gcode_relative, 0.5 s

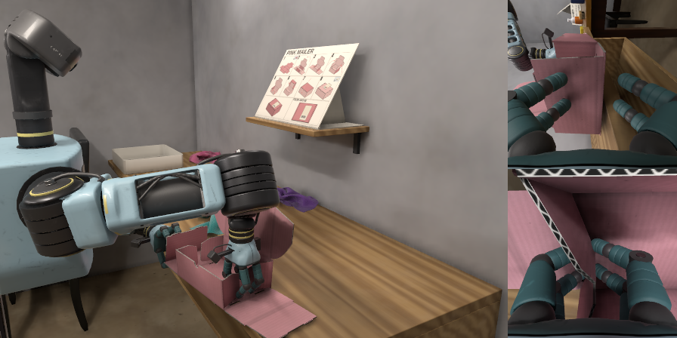R 443 -82 14, 1 -1 -100, -17 98 -1, 0, tips 18 -8 127, 19 5 127, -19 6 127, -19 -8 128. L 368 177 22, 17 -98 -13, -1 13 -99, 54, tips 19 35 118, 19 -35 118, -19 -35 118, -19 35 117. Base. Camera 42 -861 528, 47 85 -24, 87 -49 0

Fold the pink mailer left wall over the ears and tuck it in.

T2 G91 G1 X13.4 Y-19.8 Z43.7 A0.0 B0.0 C0.0 S53.5
T2 M100 (middle) 0.0 -1.0 -1.0
